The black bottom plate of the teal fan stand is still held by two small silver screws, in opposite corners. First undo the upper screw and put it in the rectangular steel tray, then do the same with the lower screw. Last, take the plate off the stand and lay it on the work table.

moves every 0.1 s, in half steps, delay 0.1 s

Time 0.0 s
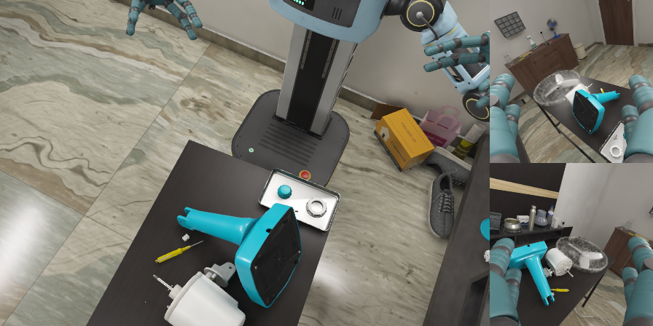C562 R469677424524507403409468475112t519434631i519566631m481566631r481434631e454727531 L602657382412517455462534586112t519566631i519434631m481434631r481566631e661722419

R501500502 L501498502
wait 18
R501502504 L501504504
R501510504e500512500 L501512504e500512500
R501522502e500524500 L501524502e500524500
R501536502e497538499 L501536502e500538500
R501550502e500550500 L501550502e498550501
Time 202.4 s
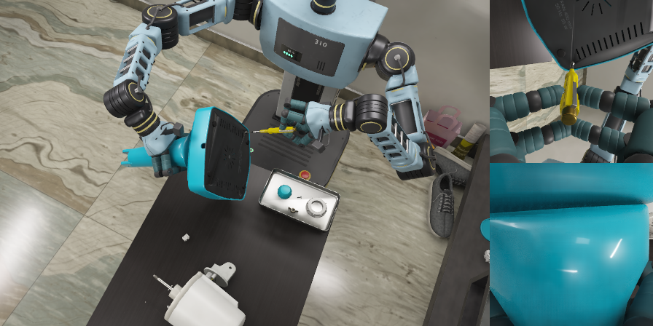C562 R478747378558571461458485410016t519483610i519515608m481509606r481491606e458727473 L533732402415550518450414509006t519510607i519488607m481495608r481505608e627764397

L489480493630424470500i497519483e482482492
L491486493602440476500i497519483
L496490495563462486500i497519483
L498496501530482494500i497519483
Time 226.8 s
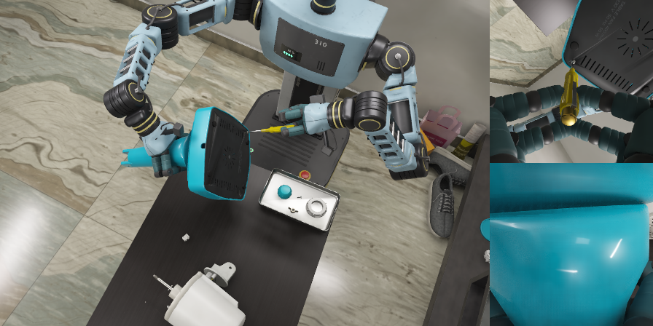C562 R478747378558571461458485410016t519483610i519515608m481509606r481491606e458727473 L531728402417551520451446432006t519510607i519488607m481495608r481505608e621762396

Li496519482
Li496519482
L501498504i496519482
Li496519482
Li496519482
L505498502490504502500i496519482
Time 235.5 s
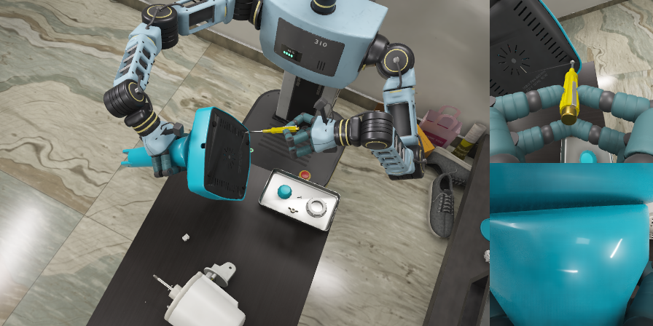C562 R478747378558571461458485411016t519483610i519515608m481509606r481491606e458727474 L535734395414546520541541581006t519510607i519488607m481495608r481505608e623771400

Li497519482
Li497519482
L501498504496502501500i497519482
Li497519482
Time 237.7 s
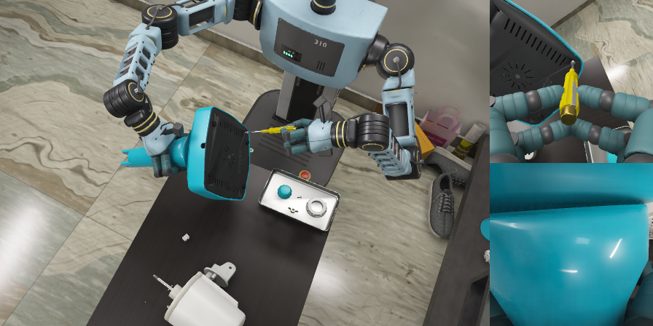C562 R478747378558571461458485410016t519483610i519515608m481509606r481491606e458728473 L533735395414546520544548576006t519510607i519488607m481495608r481505608e622771400

L509502524626426472500i497519482e508506505
L507500525630424470500i497519482e505502502
L505496526631424470500i497519482e502496499
L501492525631424470500i497519482
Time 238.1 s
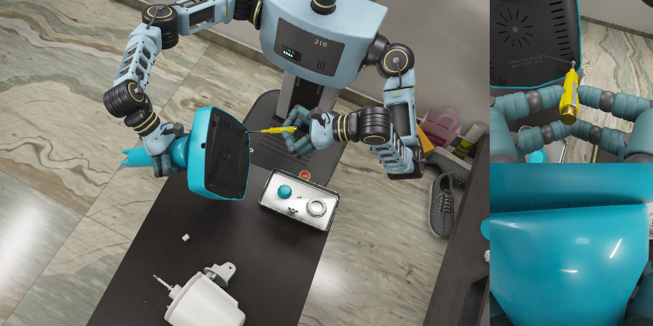C562 R478747378558571461458485410016t519483610i519515608m481509606r481491606e458727473 L535735398414547518510481598006t519510607i519488607m481495608r481505608e624772401

L497486522631424470500i497519482
L497482520631424470500i497519482
L495480517631424470500i497519482
L492478513631424470500i497519482e481478488
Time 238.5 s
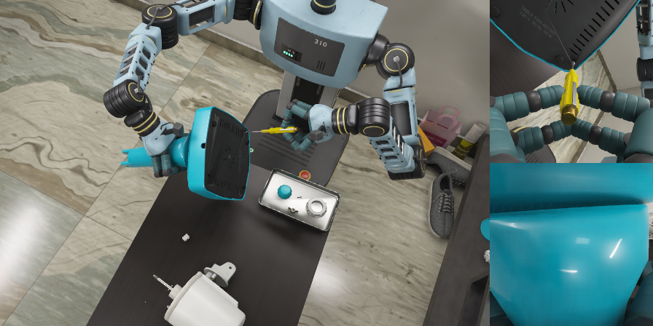C562 R478747378558571461458485410016t519483610i519515608m481509606r481491606e458727473 L534733402415549517468424556006t519510607i519488607m481495608r481505608e624770400

L490478508631424470500i497519482e479480488
L489478504631424470500i497519482e477478489
L489480498631424468500i497519482e481480490
L489480493629424468500i497519482e480480490
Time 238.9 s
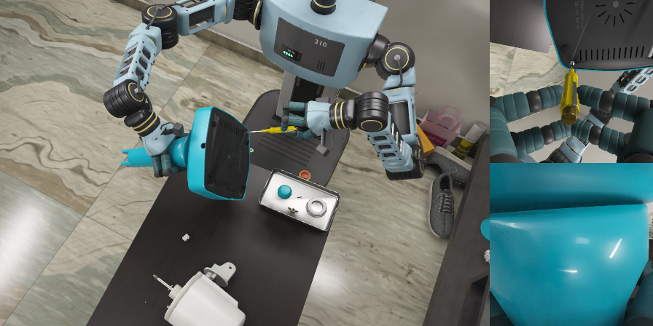C562 R478747378558571461458485410016t519483610i519515608m481509606r481491606e458727473 L533730402416551518446419478006t519510607i519488607m481495608r481505608e621766398

L491484493602440476500i497519482e485484493
L494490496563462486500i497519482
L498496501530482494500i497519482
L501498502i497519482
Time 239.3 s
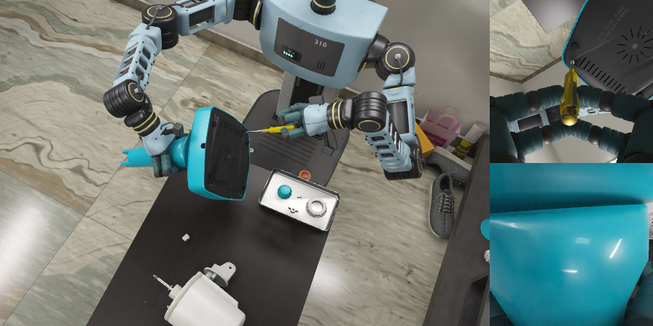C562 R478747378558571461458485410016t519483610i519515608m481509606r481491606e458727473 L531728401417552520452451427006t519510607i519488607m481495608r481505608e618764396

Li497519482
Li497519482
Li497519482
L505498502490506502500i497519482
L510498503477514506500i497519482
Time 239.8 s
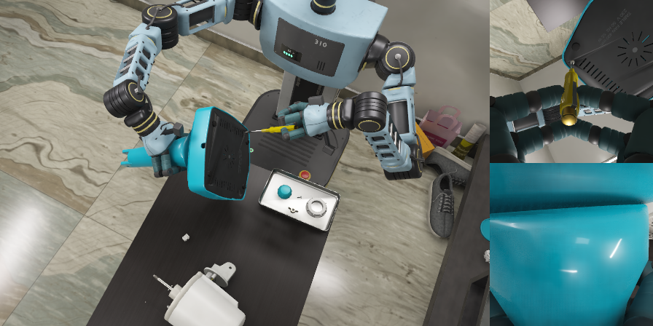C562 R478747378558571461458485410016t519483610i519515608m481509606r481491606e458727473 L531728401417552520453453425006t519510607i519488607m481495608r481505608e618763396

L513500506449530512500t500487489i497519482
L516506509419546518500i497519482
L517510511396560525500i497519482
L516514509382568527500i497519482
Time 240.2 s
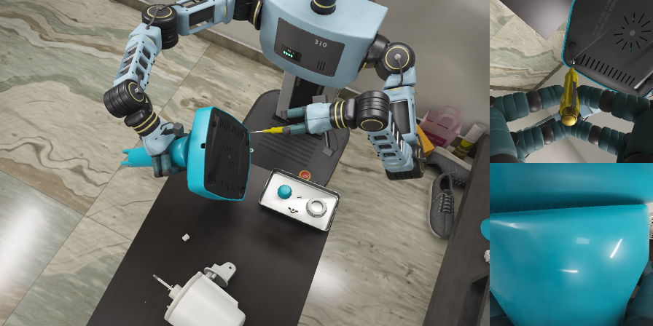C562 R478747378558571461458485411016t519483610i519515608m481509606r481491606e458727473 L533729402416552519447431451006t519510607i519488607m481495608r481505608e620764397

L514518503377572530500i497519482e513526512
L513518500375572530500i497519482e509528514
L511518496375572530500i497519482e509528514
L508518493374572528500i497519482e509524512
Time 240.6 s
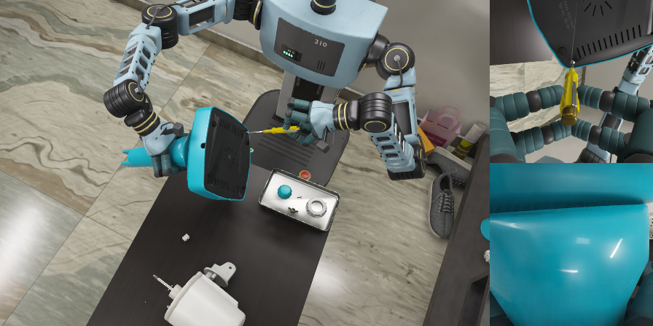C562 R478747378558571461458485411016t519483610i519515608m481509606r481491606e458727473 L535731402415550517455414525006t519510607i519488607m481495608r481504608e622767398

L507516489374572528500i497519482e508520510
L505514485374572528500i497519482e505518509
L504510482374574528500i497519482e503514508
L501506480374574528500i497519482e498510505
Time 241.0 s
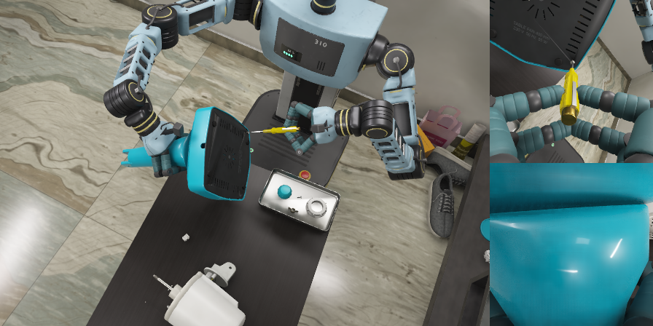C562 R478747378558571461458485411016t519483610i519515608m481509606r481491606e458728473 L536734400414548517489450586006t519510607i519488607m481495608r481505608e624771400

L499502479374574528500i497519482e492506503
L495498481375572530500i497519482
L493494481375572530500i497519482
L492492484377572530500i497519482
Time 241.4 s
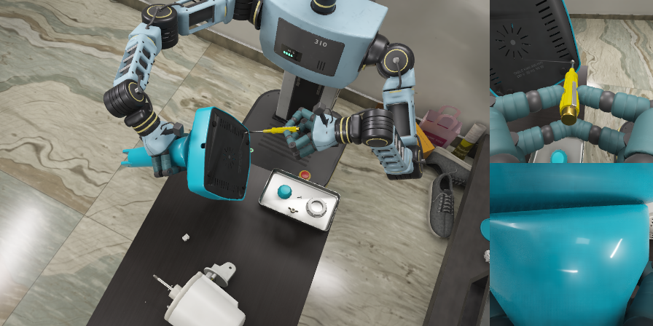C562 R478747378558571461458485411016t519483610i519515608m481509606r481491606e458727474 L535735396414546519530517594006t519510607i519488607m481495608r481504608e623772401

L493492488402556523500i497519482
L494494494439534513500i497519482
L496498499470516506500i497519482
Li497519482
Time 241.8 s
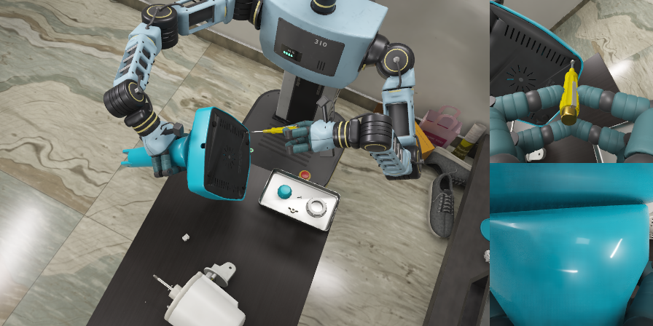C562 R478747378558571461458485411016t519483610i519515608m481509606r481491606e458727474 L534734394414546521548561563006t519510607i519488607m481495608r481505608e622771400

Li497519482
Li497519482
Li497519482
Li497519482
Li497519482
Li497519482
L497500503i497519482
Li497519482
L497500503i497519482
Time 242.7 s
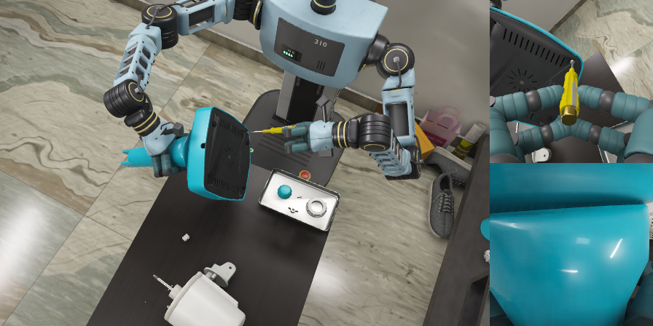C562 R478747378558571461458485411016t519483610i519515608m481509606r481491606e458727474 L534734394414547521549563560006t519510607i519488607m481495608r481505608e621771400

Li497519482
Li497519482
Li497519482
Li497519482
Li497519482
L505502507528484494500i497519482
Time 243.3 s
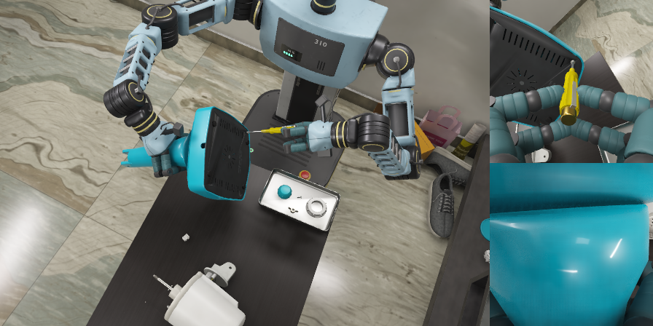C562 R478747378558571461458485410016t519483610i519515608m481509606r481491606e458727473 L533734394414547521549563560006t519510607i519488607m481495608r481505608e621771400

L507506512567462484500i497519482e504512505
L511508517600442477500i497519482e509512507
L510506522620430472500i497519482e508510505
L509502524628426471500i497519482e510504503
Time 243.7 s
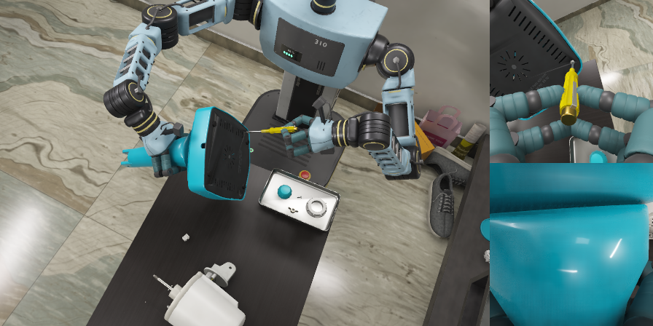C562 R478747378558571461458485410016t519483610i519515608m481509606r481491606e458727473 L534735396414547520538534586006t519510607i519488607m481495608r481505608e622772400

L507498525630424470500i497519482e509500501
L504494524631424470500i497519482e503494497
L502490523631424470500i497519482e498490494
L499486522631424470500i497519482e493486492
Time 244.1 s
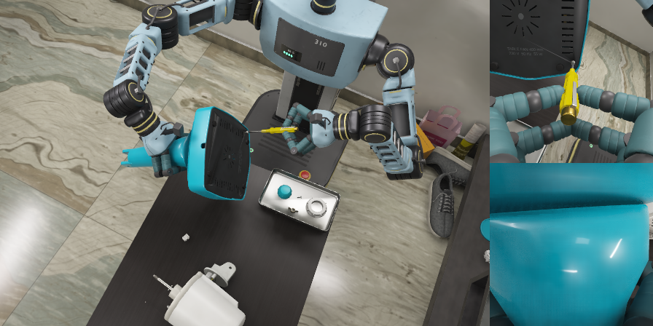C562 R478747378558571461458485410016t519483610i519515608m481509606r481491606e458727473 L535735399414548518499463593006t519510607i519488607m481495608r481505608e623772401

L497484520631424470500i497519482e488482491
L493480517631424470500i497519482e488480490
L492480513631424468500i497519482e485480488
L490478508631424468500i497519482e481476488
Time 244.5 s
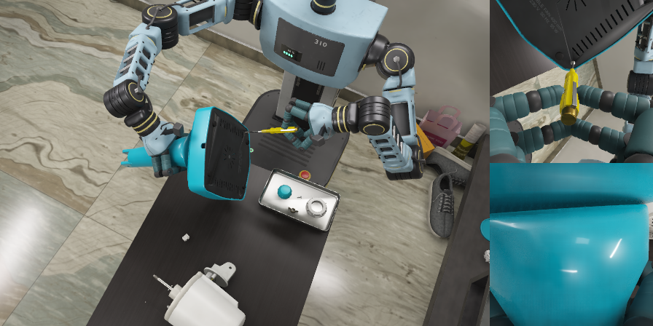C562 R478747378558571461458485410016t519483610i519515608m481509606r481491606e458727473 L534733402415549517460417538006t519510607i519488607m481495608r481505608e622770399

L490478502631424468500i497519482e479476488
L489478498631422470500i497519482e481478490
L489480493630424470500i497519482e482480492
L492484495602440476500i497519482
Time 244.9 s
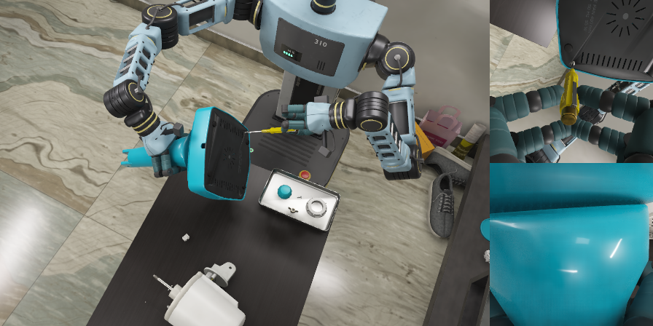C562 R478747378558571461458485410016t519483610i519515608m481509606r481491606e458727473 L532729402416551519446427458006t519510607i519488607m481495608r481505608e619766397

L496490495563462486500i497519482
Li497519482
L501498502i497519482
L501498502504498499500i497519482
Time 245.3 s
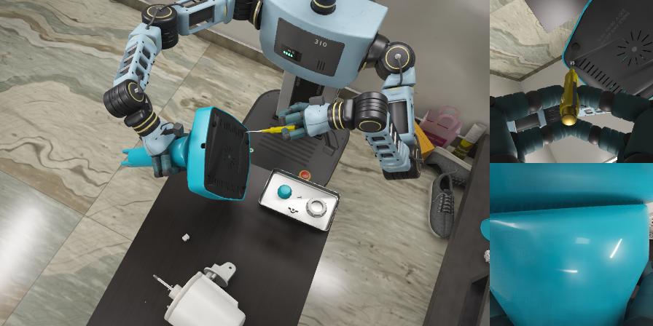C562 R478747378558571461458485410016t519483610i519515608m481509606r481491606e458727473 L531728401417551520453452426006t519510607i519488607m481495608r481505608e618764397

Li497519482
Li497519482
Li497519482
L506498504491504503500i497519482
L510498505477512506500i497519482
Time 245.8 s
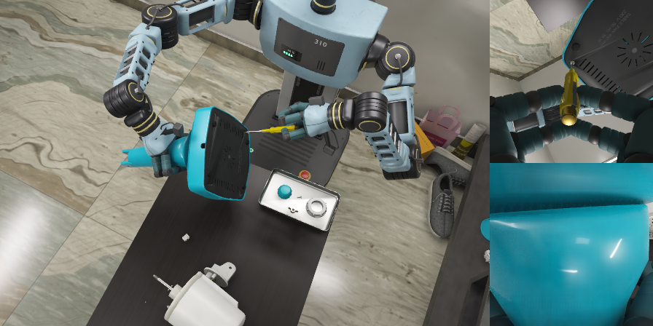C562 R478747378558571461458485410016t519483610i519515608m481509606r481491606e458727473 L531728401417552520453453425006t519510607i519488607m481495608r481505608e618764396

L513502506449530512500i497519482
L516506509419548518500i497519482
L516510509396562523500i497519482
L515514507382568527500i497519482e512522509
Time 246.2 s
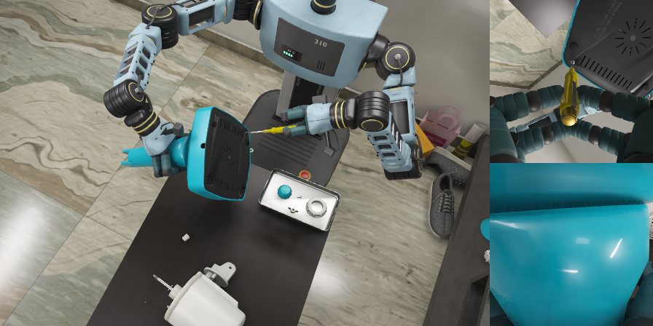C562 R478747378558571461458485411016t519483610i519515608m481509606r481491606e458727474 L533728401416551519448436444006t519510607i519488607m481495608r481504608e619764397

L514516503377572530500i497519482e510526511
L513518500375572530500i497519482e511528513
L511518496374572528500i497519482e511526513
L510518492374572528500i497519482
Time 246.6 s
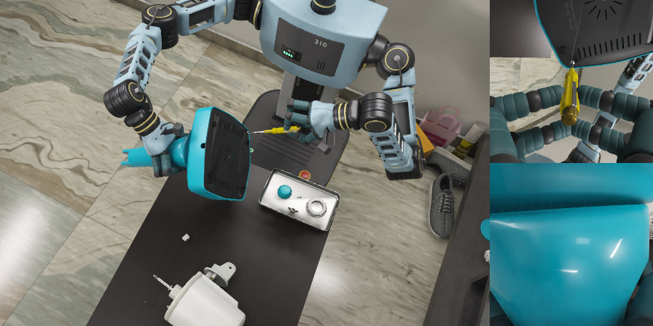C562 R478747378558571461458485411016t519483610i519515608m481509606r481491606e458727473 L535731402415550517452414516006t519510607i519488607m481495608r481505608e621768398

L507516489374572528500i497519482
L505514485374574528500i497519482
L502510482375574530500i497519482
L500506481375574530500i497519482e496512506
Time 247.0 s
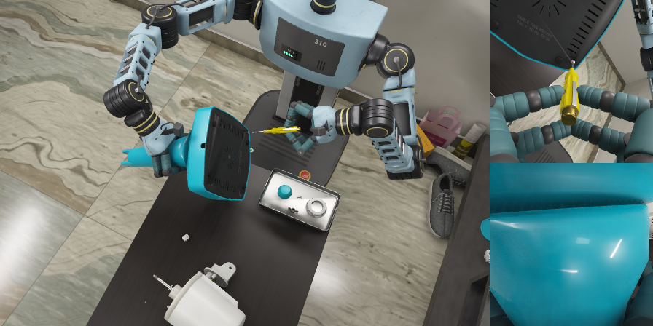C562 R478747378558571461458485411016t519483610i519515608m481509606r481491606e458727473 L536734400414548517484443581006t519510607i519488607m481495608r481504608e623771400

L497502480375572530500i497519482e491508503
L495500481374572528500i497519482e487504500
L493496481374572528500i497519482e486498497
L492492484376572528500i497519482e483494493
